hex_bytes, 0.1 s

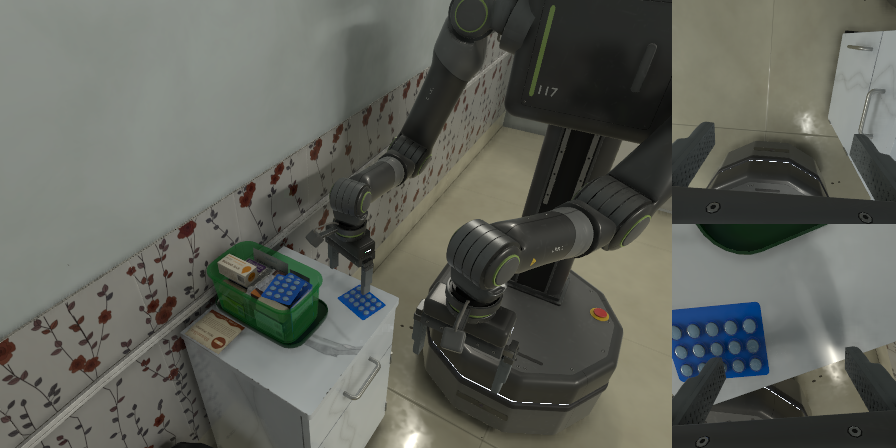R 26 698 749, 0 100 0, -63 0 78, 97. L 173 560 414, 0 100 0, -83 0 56, 110. Camera 727, 0 60 80, 100 1 0

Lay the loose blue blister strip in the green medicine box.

7E576A8087FA8098001E4800800800800800800000
